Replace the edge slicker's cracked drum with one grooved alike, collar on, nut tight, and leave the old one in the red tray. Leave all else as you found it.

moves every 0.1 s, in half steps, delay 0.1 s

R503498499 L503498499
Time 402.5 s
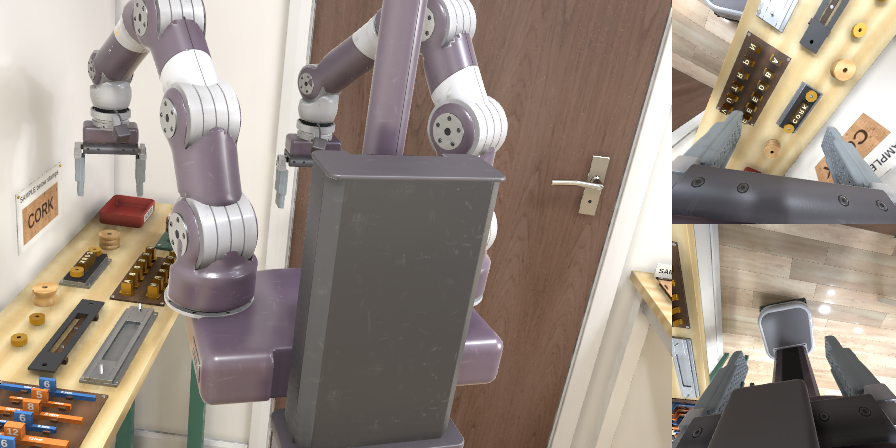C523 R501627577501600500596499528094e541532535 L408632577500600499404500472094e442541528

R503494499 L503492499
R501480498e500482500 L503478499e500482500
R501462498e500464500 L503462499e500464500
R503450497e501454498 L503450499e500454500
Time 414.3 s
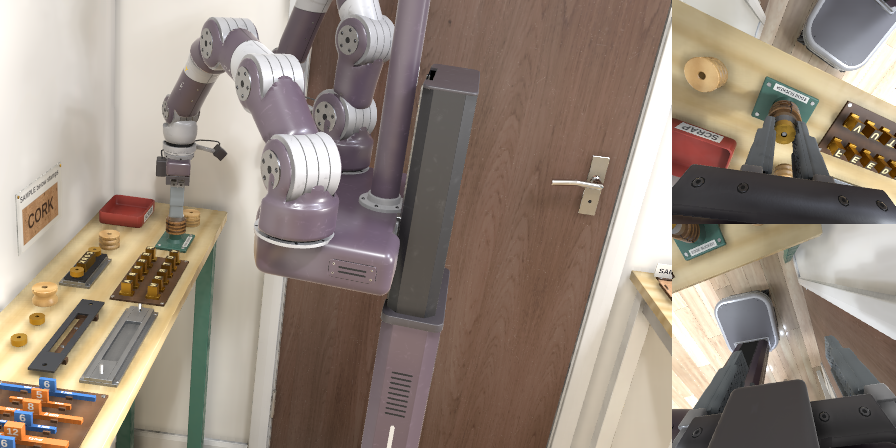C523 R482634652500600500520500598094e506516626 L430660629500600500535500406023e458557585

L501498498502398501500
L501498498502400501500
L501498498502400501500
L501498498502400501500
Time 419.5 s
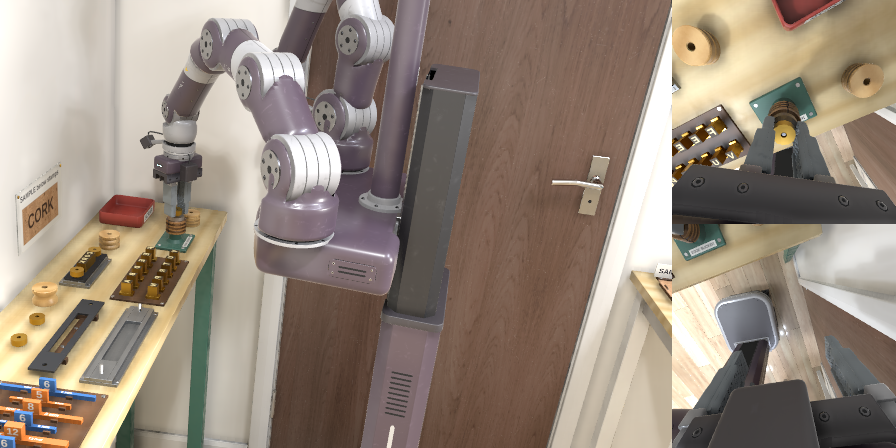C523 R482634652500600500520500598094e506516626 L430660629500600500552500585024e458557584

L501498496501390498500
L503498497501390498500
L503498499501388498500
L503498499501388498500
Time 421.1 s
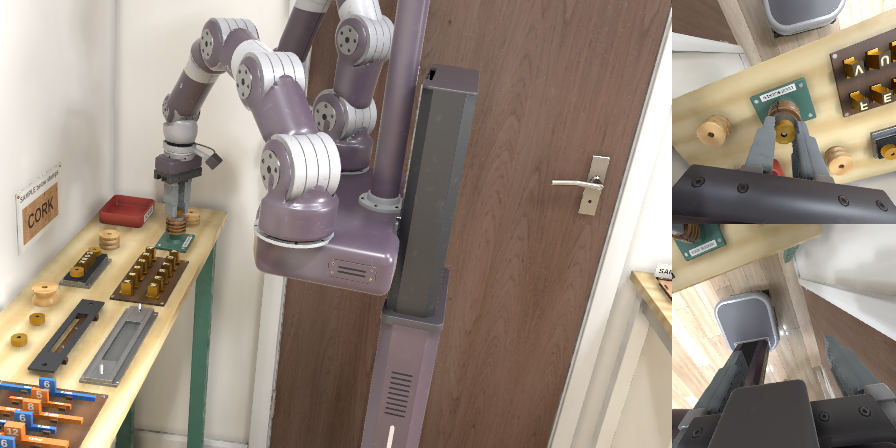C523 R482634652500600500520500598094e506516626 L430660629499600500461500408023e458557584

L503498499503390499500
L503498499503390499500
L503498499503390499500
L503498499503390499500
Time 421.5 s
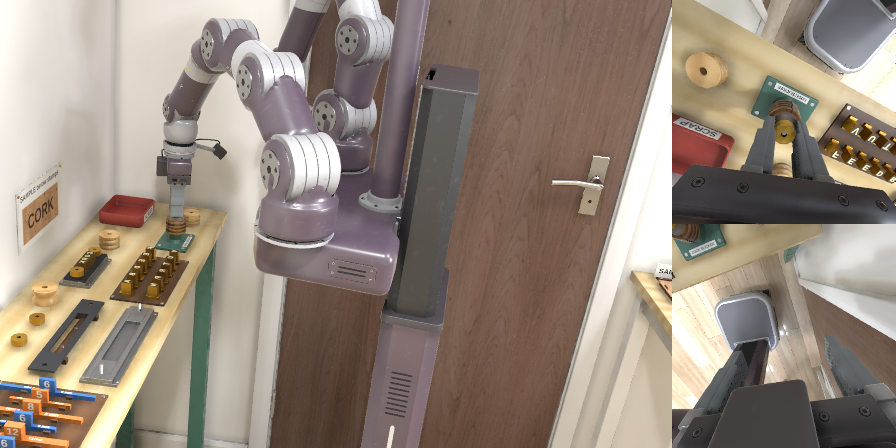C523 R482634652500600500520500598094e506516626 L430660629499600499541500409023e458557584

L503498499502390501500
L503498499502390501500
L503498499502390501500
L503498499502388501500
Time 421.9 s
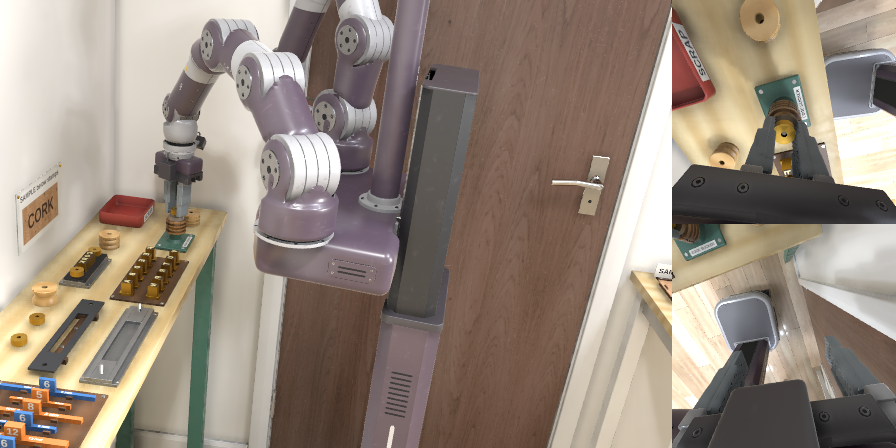C523 R482634652500600500520500598094e506516626 L430660629500600499595500468023e458558584

L501498498502390501500
L501498498502416501500
L500498500502458501500
hold
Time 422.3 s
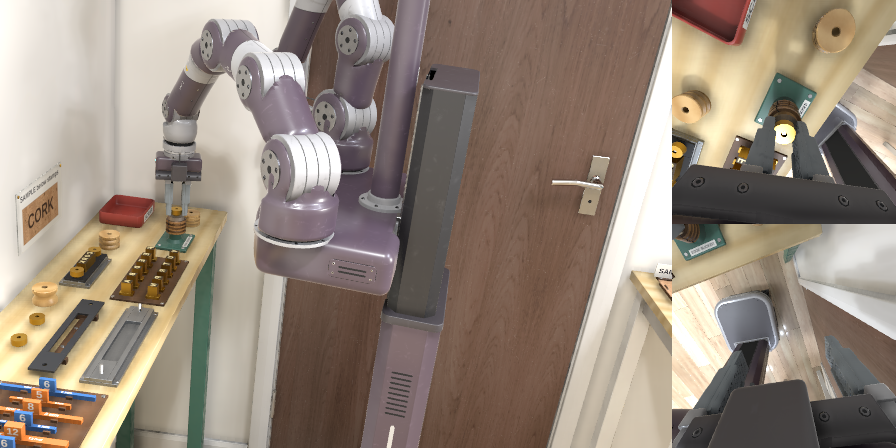C523 R482634652500600500520500598094e506516626 L430660629500600499596500527023e458558584

hold
hold
hold
L500498500502508501512
L501498498502520501500
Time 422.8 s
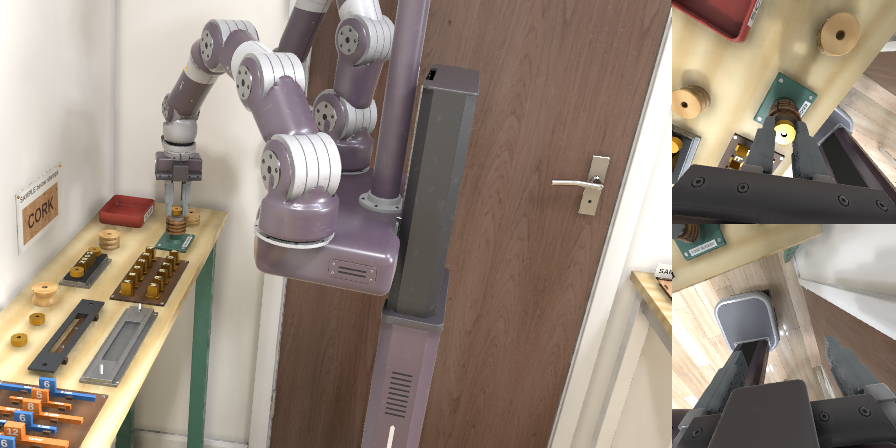C523 R482634652500600500520500598094e506516626 L430660629500600499597500525025e458558584

L501498498502542501500
L501498498500564500500
L501498498500586500500
L503498497500604500500
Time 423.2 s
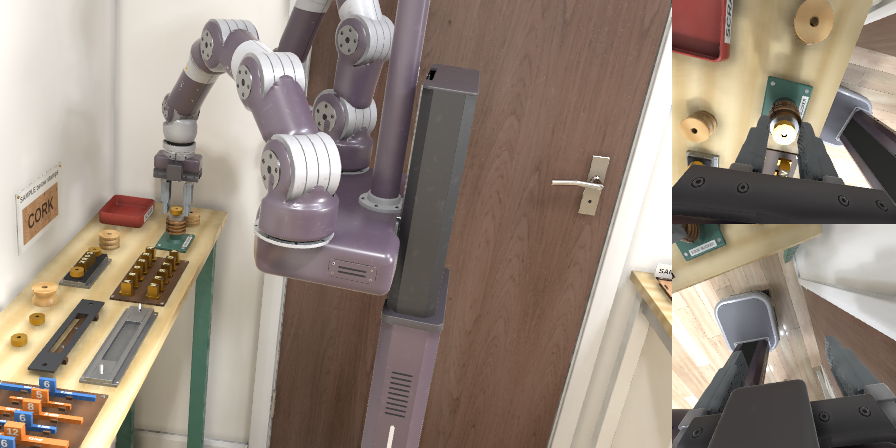C523 R482634652500600500520500598094e506516626 L430660629500600499598500481035e458558584

L503498497500610500500
L501498498500610500500
L501498498500612500500
L501498496500612500500
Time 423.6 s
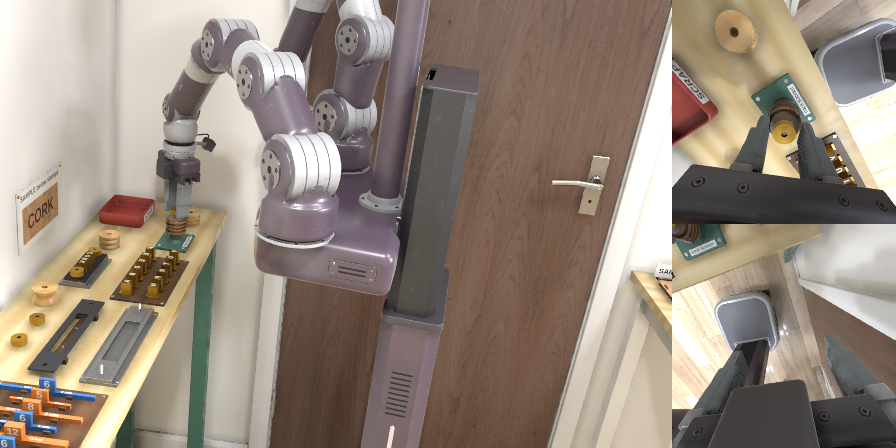C523 R482634652500600500520500598094e506516626 L430660629500600500552500414035e458557584

Re501500498 L501498496500610500500e497492503
L501500496500612500500
L501500498500612500500
L501498498500612500500
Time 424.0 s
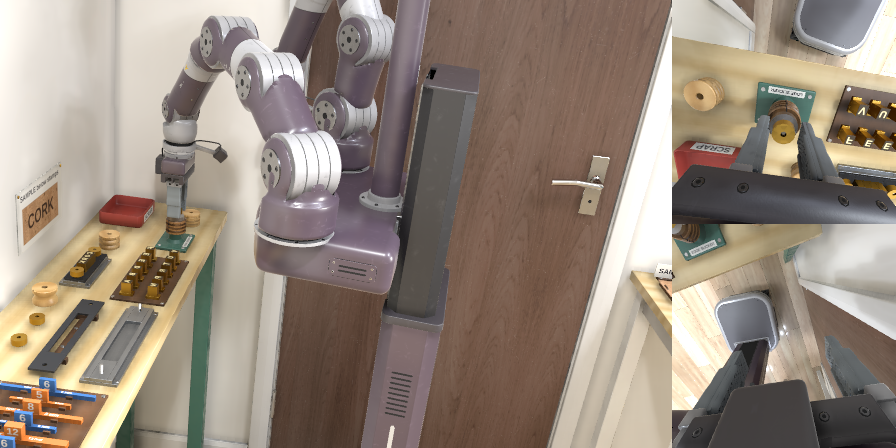C523 R482634652500600500520500598094e506516626 L430660629500600500471500404035e458557585

L503496499499612502500
L503498497499612502500
L501498496500612500500
L501498498500610500500
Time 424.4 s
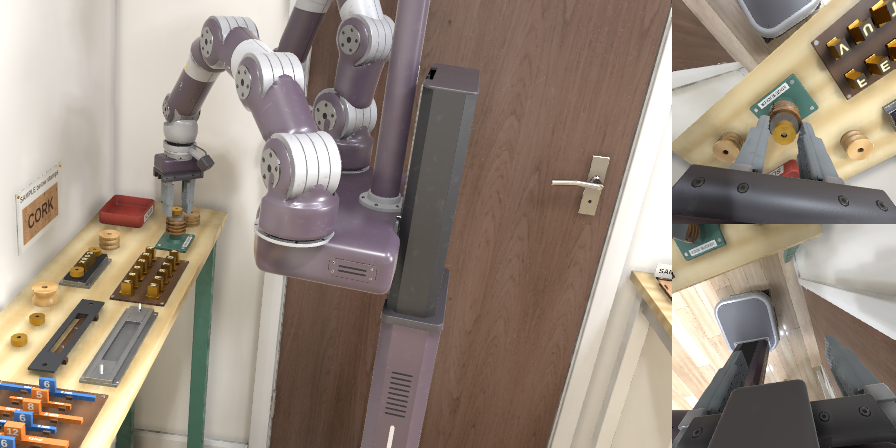C523 R482634652500600500520500598094e506516626 L430660629500600500410500457035e458556584

L501498498499612502500
L501500496499612502500
L501498496500612500500
L501498498500612500500
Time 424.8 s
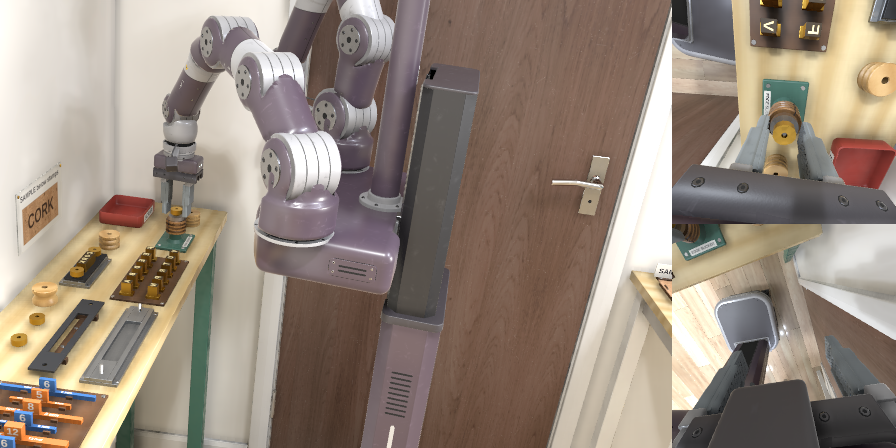C523 R482634652500600500520500598094e506516626 L430660629500600500407500538035e458556584

L501498498499610502500
L503498499499610502500
L503498499499612502500
L501498498500612500500
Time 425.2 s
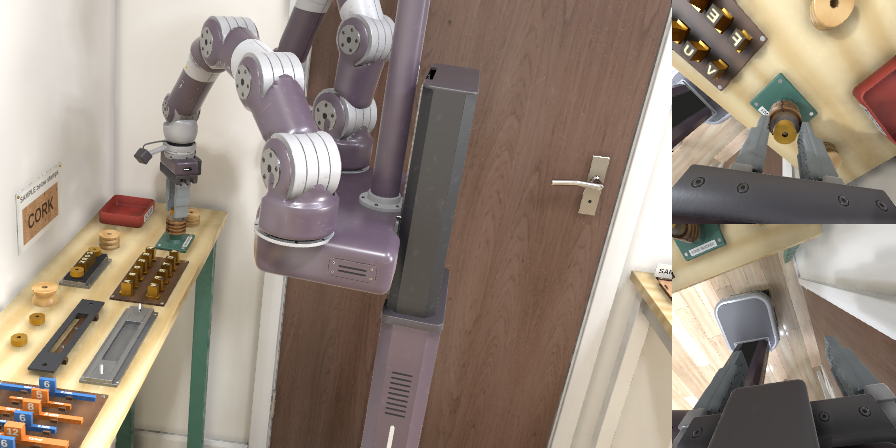C523 R482634652500600500520500598094e506516626 L430660629500600500466500594035e458556584

L501498498500612500500
L501498498502612501500
L501498496502612501500
L501498496499604502500
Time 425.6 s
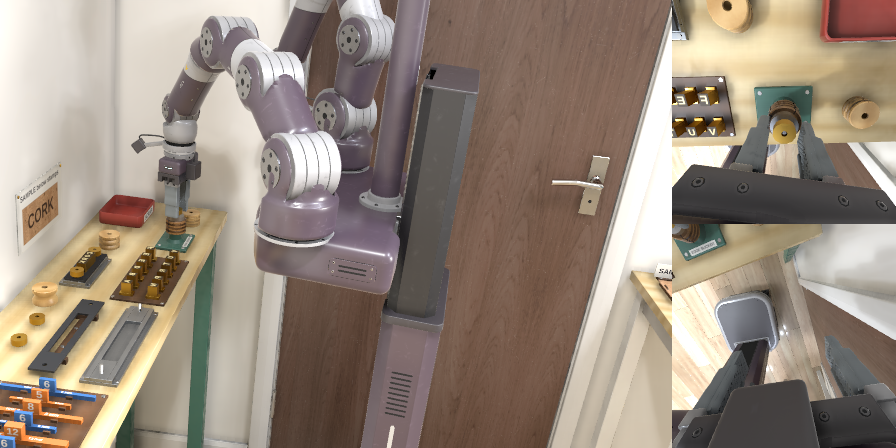C523 R482634652500600500520500598094e506516626 L430660629500600500546499589035e458556584

L501498498499564502500
L503498499500524500500
L501498498
hold
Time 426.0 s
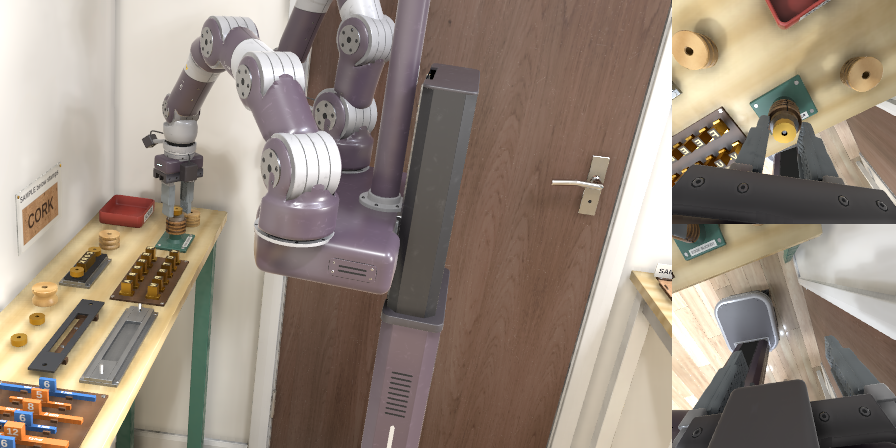C523 R482634652500600500520500598094e506516626 L430660629500600500570500571035e458556584

L501498498502500501465
hold
hold
hold
L501498498500492500500
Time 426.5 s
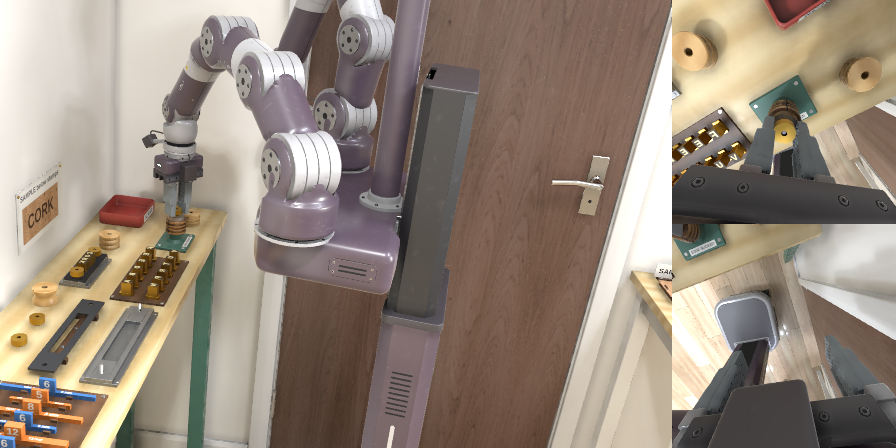C523 R482634652500600500520500598094e506516626 L430660629500600501570500571024e458556584

L501498498500454500500
L503498499500412500500
L503498499501394498500
L503498499501390498500
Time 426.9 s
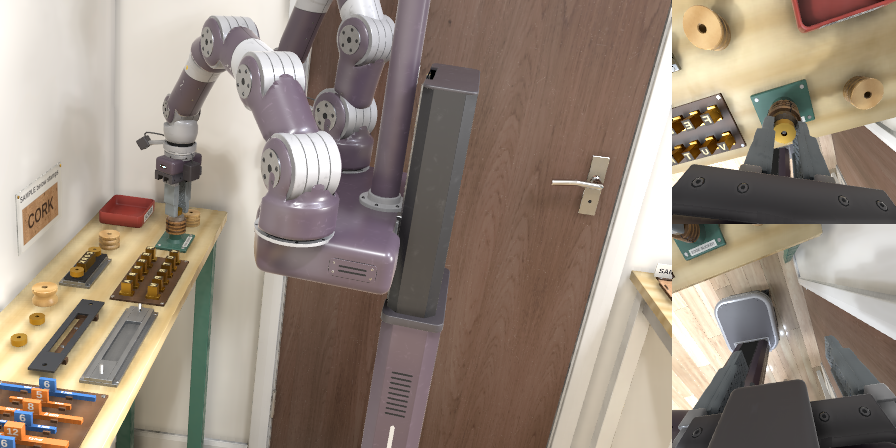C523 R482634652500600500520500598094e506516626 L430660629499600500533500594024e458556584

L502498501501390498500
L500498500500390500500
L500498500502390501500
L500498500502390501500
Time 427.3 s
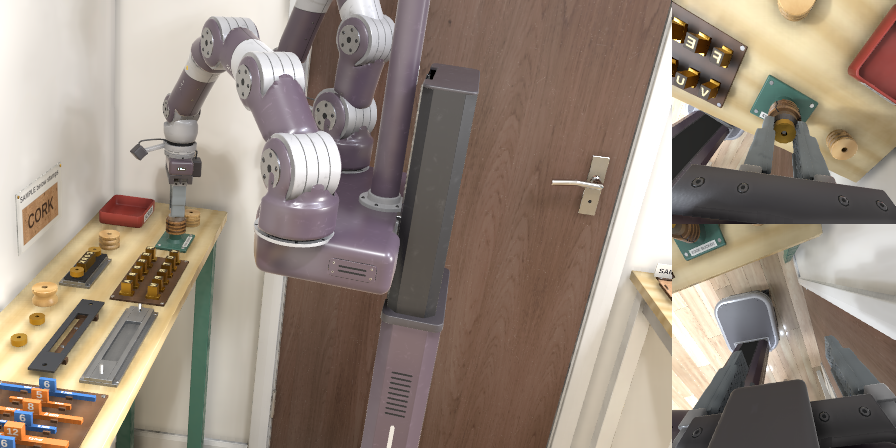C523 R482634652500600500520500598094e506516626 L430660629499600500454500589024e458557585

L500498500502388501500
L500498500503388499500
L500498500503390499500
L498498499500390500500
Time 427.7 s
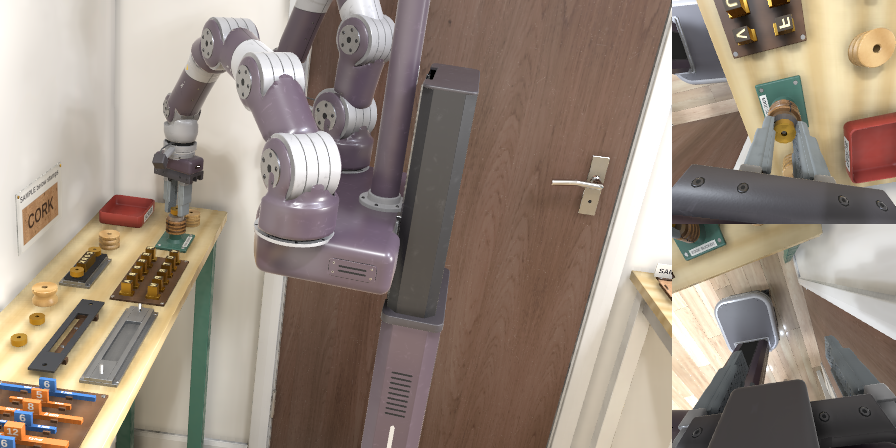C523 R482634652500600500520500598094e506516626 L430660629500600500404500526024e458557585

L498498499500390500500
L498498499502390501500
L498498499502390501500
L499498497502390501500
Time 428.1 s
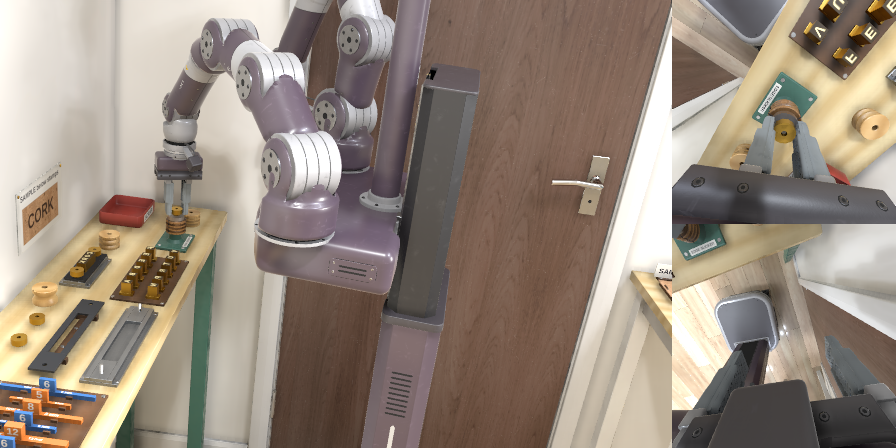C523 R482634652500600500520500598094e506516626 L430660629500600499415499447024e458557585

L499498497502390501500
L500498496501390498500
L501498496503390499500
L501498496502388501500
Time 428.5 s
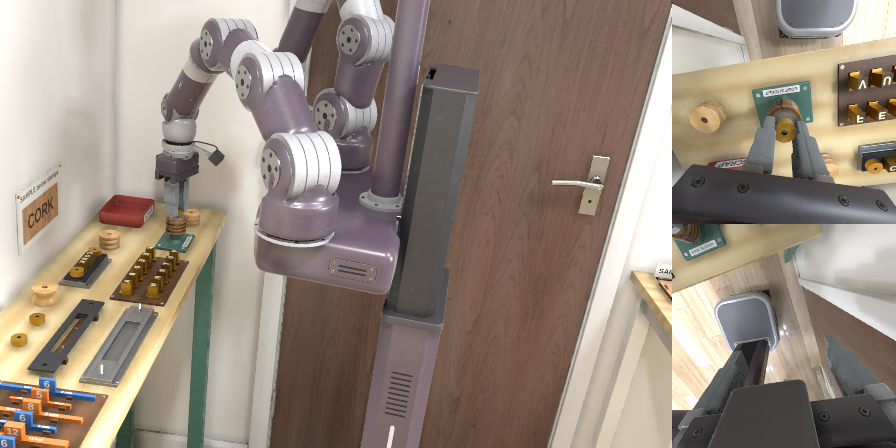C523 R482634652500600500520500598094e506516626 L430660629501600499480499402023e458557584

L501498496500388500500
L501498496501390498500
L503498497503390499500
L503498499502390501500
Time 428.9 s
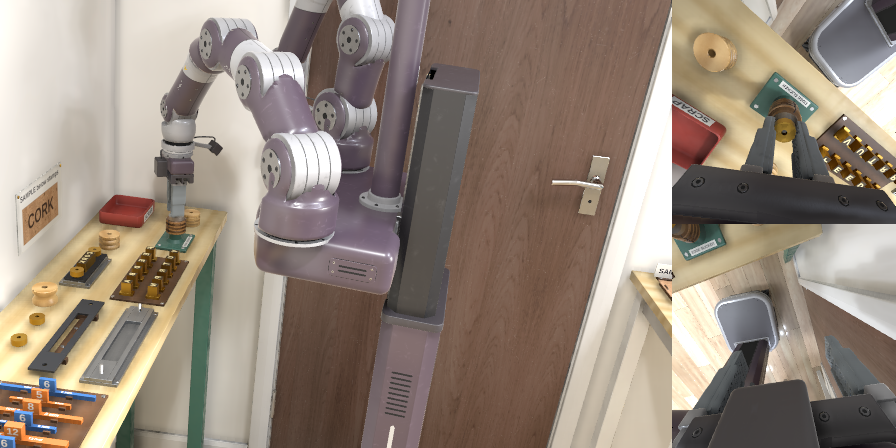C523 R482634652500600500520500598094e506516626 L430660629501600500559499419023e458557584

L503498499500390500500
L503498499500390500500
L503498499502390501500
L503498499502398501500
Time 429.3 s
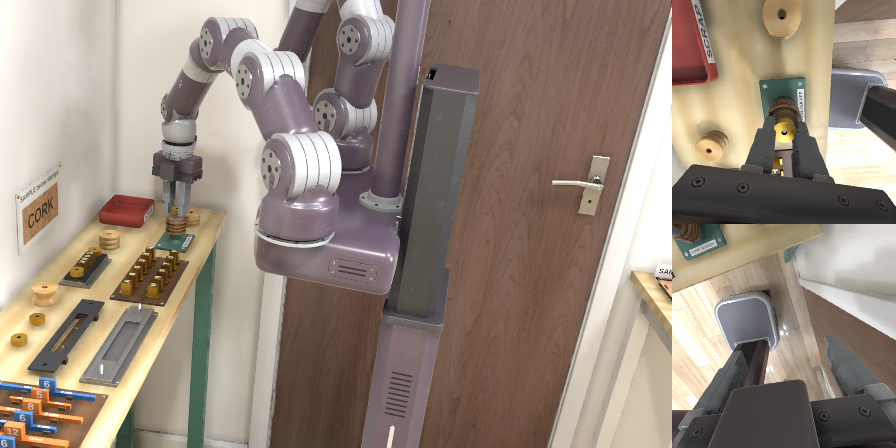C523 R482634652500600500520500598094e506516626 L430660628500600500599500488023e458557584

L502498501502436501500
L500498500502476501500
hold
hold
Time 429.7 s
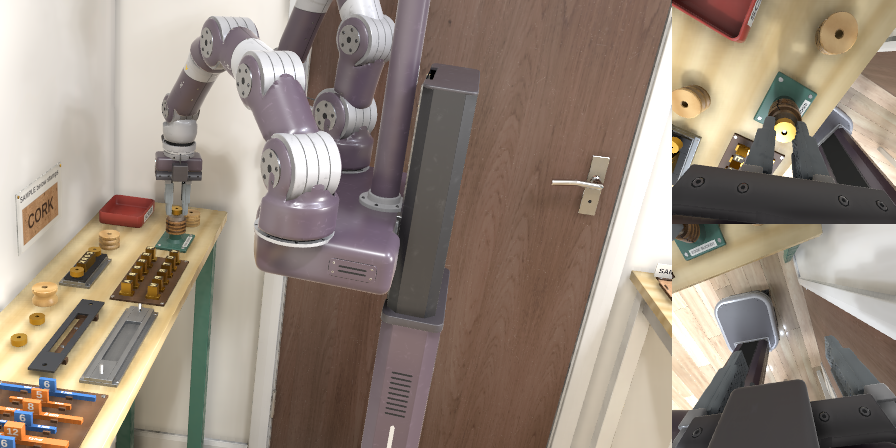C523 R482634652500600500520500598094e506516626 L430660628500600500596500527023e458557584

L500498500502508501512
L500498500500520500500
L501498498500542500500
L501498496500564500500
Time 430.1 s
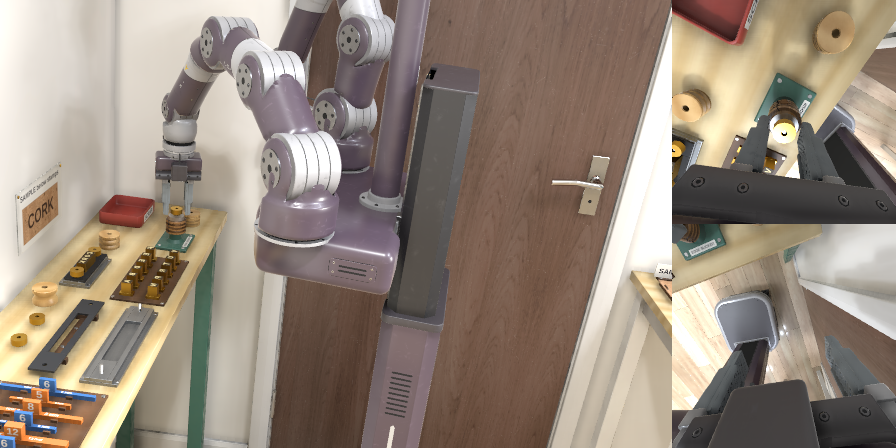C523 R482634652500600500520500598094e506516626 L430659629500600500599500517035e458557584

L501498496500586500500
L501498498500602500500
L501498498500610500500
L503498497500612500500
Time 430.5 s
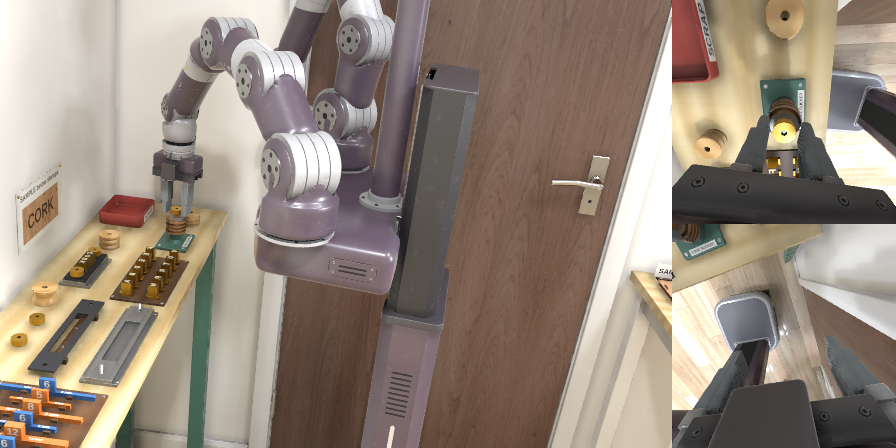C523 R482634652500600500520500598094e506516626 L430659629501600500588499452035e458557584

L503500497500612500500
L501500498500612500500
L501498498500612500500
L501498498500612500500
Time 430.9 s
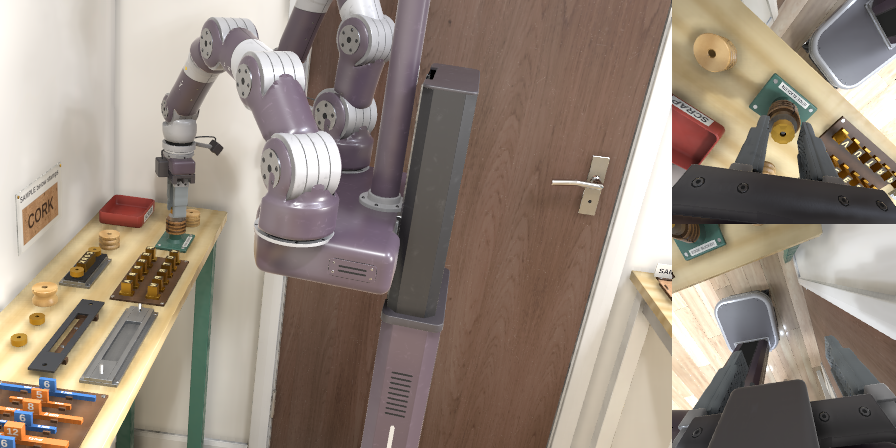C523 R482634652500600500520500598094e506516626 L430660629501600499523499403035e458557584

L501498498500612500500
L501498498499612502500
L501498498499612502500
L501498498500610500500
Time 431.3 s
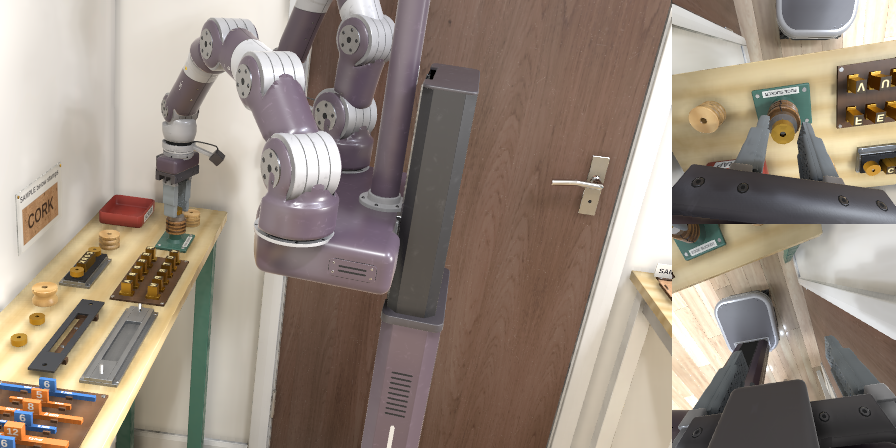C523 R482634652500600500520500598094e506516626 L430660629500600499443499418035e458557584

L501498498500612500500
L501498498500612500500
L501498498499612502500
L501500498499612502500
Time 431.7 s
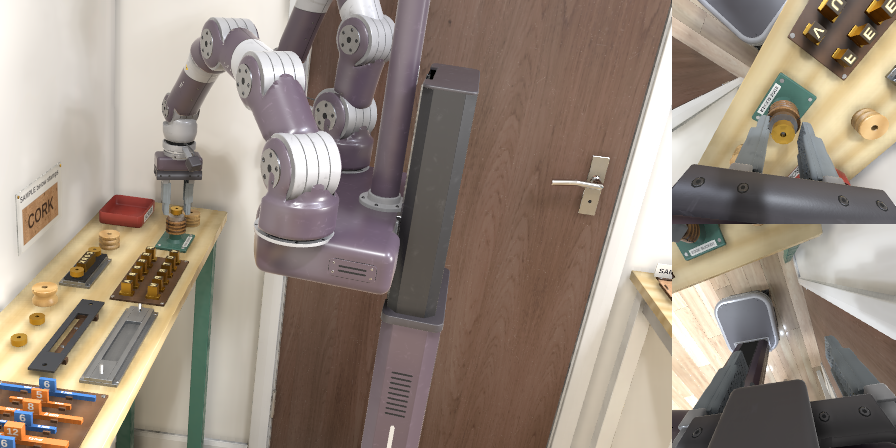C523 R482634652500600500520500598094e506516626 L430660629500600499401500486035e458557584

L503500499500612500500
L503498499500612500500
L501498498500612500500
L501498496499612502500
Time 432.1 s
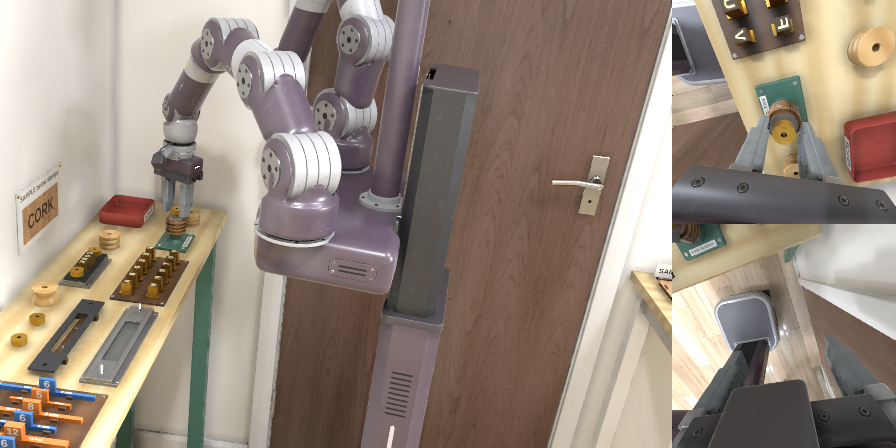C523 R482634652500600500520500598094e506516626 L430660629500600500423500564035e458557584

L501498496501610503500
L501498498500612500500
L501498498500612500500
L501500498500610500500
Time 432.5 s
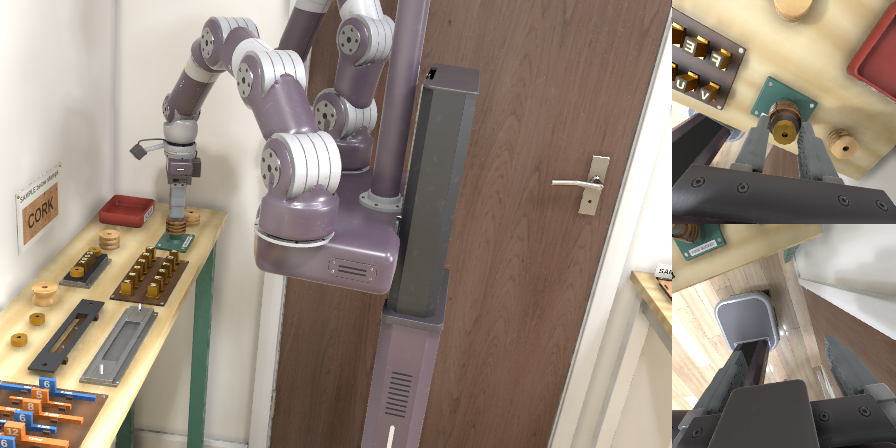C523 R482634652500600500520500598094e506516626 L430660629500600500496500600035e458557584

L501500498500612500500
L503498499500604500500
L503498499502566501500
L501498498502524501500
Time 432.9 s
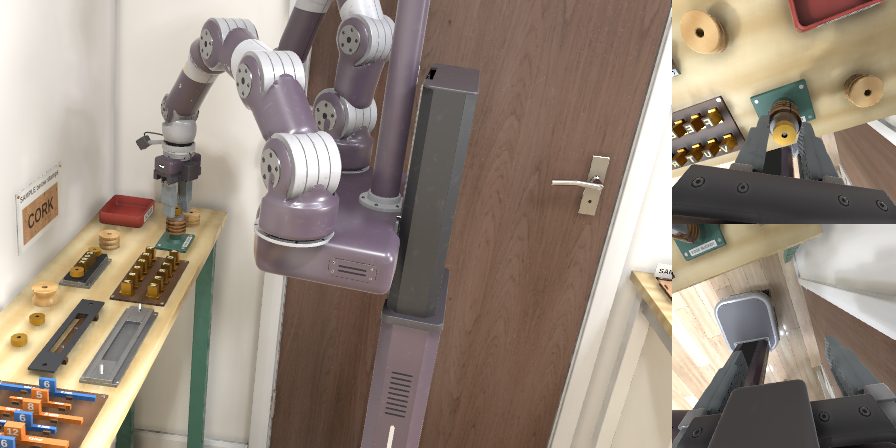C523 R482634652500600500520500598094e506516626 L430660629500600500567499574035e458557584

hold
hold
L501498498500498500465
hold
